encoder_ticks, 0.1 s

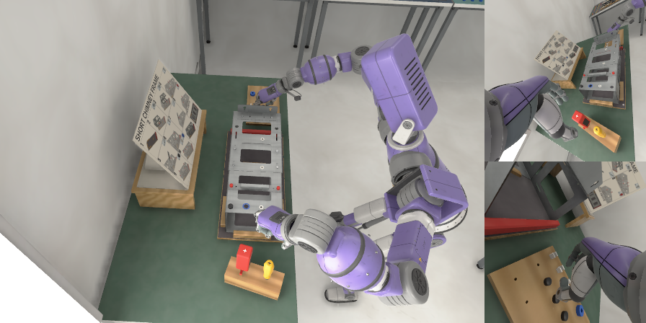R joints 94 86 -86 94 71 -25 -9, 518 -492 53, 20 -30 -93, 91 40 7, 14, tips 17 26 107, 18 68 107, 6 44 74, -10 40 66. L joints 137 66 -70 79 110 -95 -26, 498 353 393, 0 0 -100, -68 73 0, 60, tips 15 -9 124, 24 -84 125, 6 -84 125, -10 -40 66. Torso joints 405. Base. Camera 580 769 1211, 1 -62 -78, -100 -5 3
3116,3025,1066,3123,2853,1760,1942,14,17,26,107,18,68,107,6,44,74,-10,40,66,3604,2804,1251,2947,3300,968,1757,60,15,-9,124,24,-84,125,6,-84,125,-10,-40,66,405,0,0,2048

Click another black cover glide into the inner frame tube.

3078,3009,1050,3091,2802,1815,1986,14,17,26,107,18,68,107,6,44,74,-10,40,66,3604,2804,1251,2947,3300,968,1757,60,15,-9,124,24,-84,125,6,-85,125,-10,-40,66,405,0,0,2048
